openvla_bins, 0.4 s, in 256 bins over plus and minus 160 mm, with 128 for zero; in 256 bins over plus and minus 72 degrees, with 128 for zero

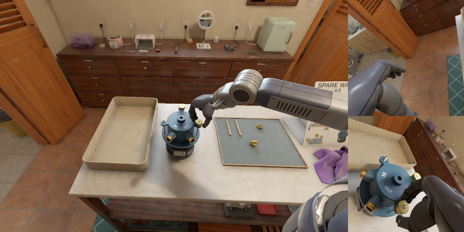R 96 20 604, 0 71 70, -65 -53 54, 31, tips 15 23 125, 23 68 125, 7 70 126, -10 41 66, -21 39 60. L -496 109 361, -1 71 70, 53 60 -60, 96, tips 15 12 123, 21 -106 124, 4 -106 125, -13 -107 122, -28 -104 102. Base. Head -12 45. Camera 642, 0 -71 -70

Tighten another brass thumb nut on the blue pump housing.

127 128 127 128 84 84 84 128 128 128 128 128 128 128 128 128 128 128 128 128 128 128 127 129 127 128 128 128 255 128 128 128 128 128 128 128 128 128 128 128 128 128 128 128 128 129 128 128 128
